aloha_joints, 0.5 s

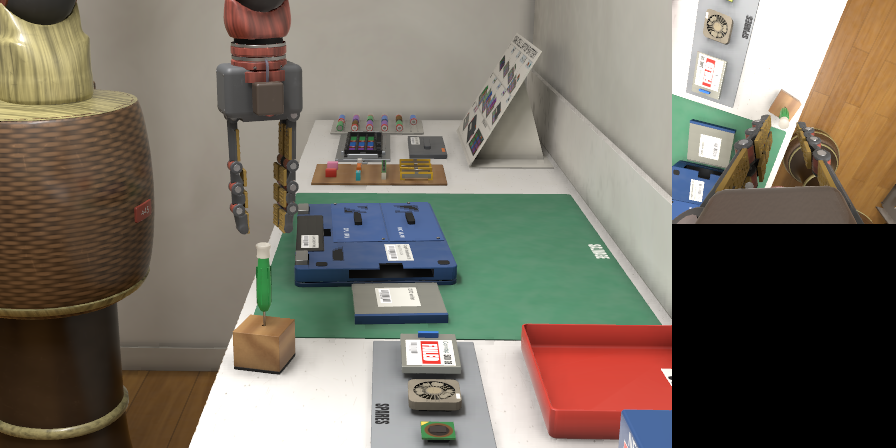R joints 39 37 19 73 0 51 17, 570 -439 191, -1 0 -100, -83 -55 0, 37. Torso joints 299. Base. Camera 939 -1521 511, -24 93 -28, 97 25 -1
[0.685, 0.645, 0.330, 1.272, -0.001, 0.894, 0.301, 0.28, 0.299, 0.000, 0.000, 0.000]

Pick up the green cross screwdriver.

[0.675, 0.711, 0.381, 1.267, -0.041, 0.762, 0.356, 0.28, 0.299, 0.000, 0.000, 0.000]
